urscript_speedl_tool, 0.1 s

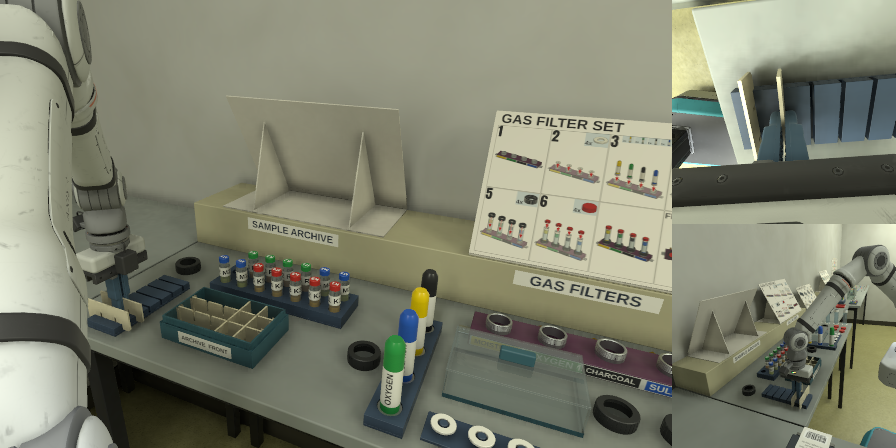R -391 455 709, 0 100 0, 42 0 91, 3. Camera 486, 1 37 93, 100 -3 0

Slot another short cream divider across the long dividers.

speedl(in_tool([0.000, 0.000, -0.086, 0.00, 0.00, 0.00]), a=5)
rq_move(254)
